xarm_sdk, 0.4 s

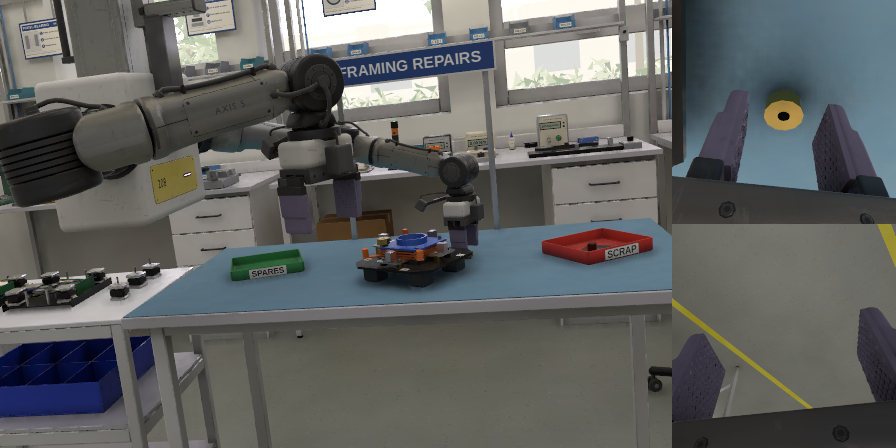R 470 -400 257, 0 0 -100, 47 88 0, 94. L 627 353 38, 0 0 -100, 42 91 0, 47. Base. Camera 679 -1313 412, -20 96 -18, 98 19 -12
right.set_servo_cartesian([470.2, -400.3, 257.3, 179.8, 0.0, 151.8])
right.set_gripper_position(850)
left.set_servo_cartesian([627.3, 352.5, 37.7, -179.8, -0.2, 155.3])
left.set_gripper_position(425)
base.move(0.0, 0.0, 0.0)

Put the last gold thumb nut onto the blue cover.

right.set_servo_cartesian([470.0, -400.3, 257.0, 179.8, 0.0, 151.9])
left.set_servo_cartesian([630.7, 351.1, 23.7, -180.0, -0.1, 155.3])
